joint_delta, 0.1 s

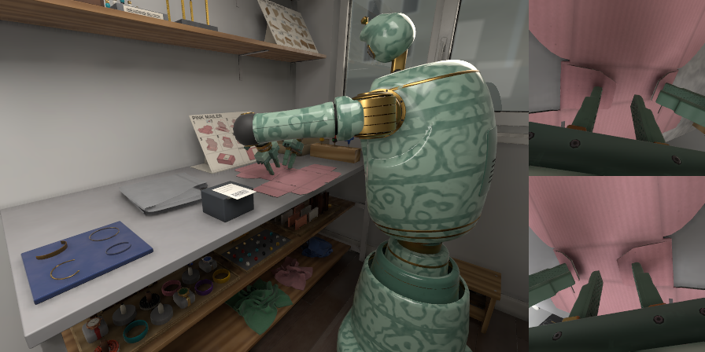R joints 102 31 -99 86 125 -65 66, 577 -56 35, 0 48 -88, 1 -88 -48, 40. L joints 98 31 -93 87 121 -69 70, 574 47 37, 0 -50 -86, 1 -86 50, 40. Torso joints 196. Base. Camera -100 876 338, 63 -71 -30, -75 -66 -2

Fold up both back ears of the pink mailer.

R489496499493492508493501 L499496485492499517486501
